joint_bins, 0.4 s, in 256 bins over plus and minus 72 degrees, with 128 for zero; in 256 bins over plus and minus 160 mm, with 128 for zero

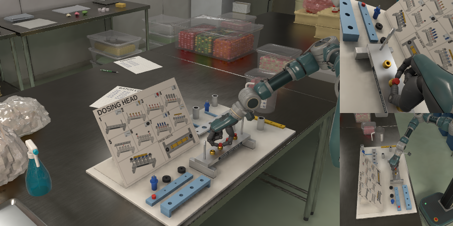R joints 73 73 -107 101 73 -20 9, 493 -289 71, -1 5 -100, 89 46 2, 7, tips 18 30 107, 19 60 109, 7 45 63, -10 43 56, -22 42 51. Torso joints 777. Base. Camera 117 928 861, 39 -80 -45, -90 -43 -1

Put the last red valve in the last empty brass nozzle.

134 129 132 132 134 119 124 71 127 119 128 126 139 127 128 127 134 128 126 134 128 126 133 128 128 128 128
